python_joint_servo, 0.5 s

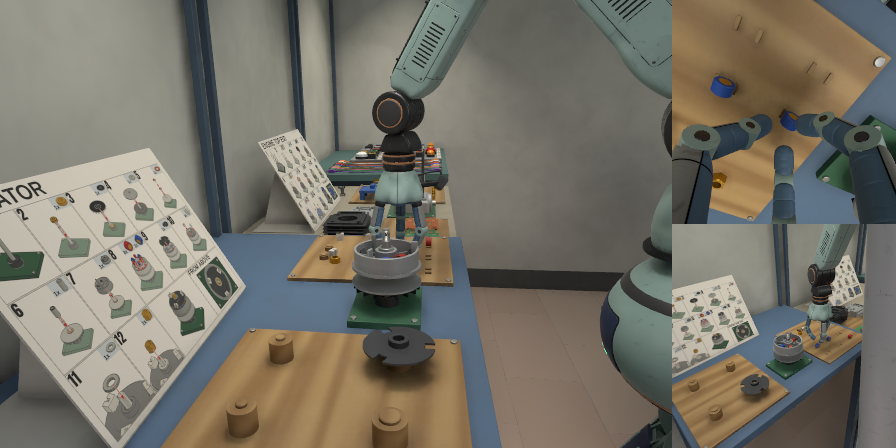R joints 2 25 115 1 32 -111, 428 -16 47, 0 0 -100, -32 95 0, 24, tips 0 -20 147, 17 10 147, -18 10 147. Torso joints 287. Base. Camera 97 789 342, 48 -83 -27, -87 -49 -4
arm.servo_j([0.037, 0.444, 2.013, 0.010, 0.557, -1.939])
arm.gripper.move(0.024)
arm.move_thumb(0.000, -0.020, 0.147)
arm.move_index(0.017, 0.010, 0.147)
arm.move_middle(-0.018, 0.010, 0.147)
torso.move(0.287)
base.move(0.000, 0.000, 0.000)

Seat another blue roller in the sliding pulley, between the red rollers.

arm.servo_j([0.034, 0.492, 2.020, 0.008, 0.503, -1.935])
arm.gripper.move(0.018)
arm.move_thumb(0.000, -0.015, 0.147)
arm.move_index(0.012, 0.007, 0.147)
arm.move_middle(-0.014, 0.008, 0.147)
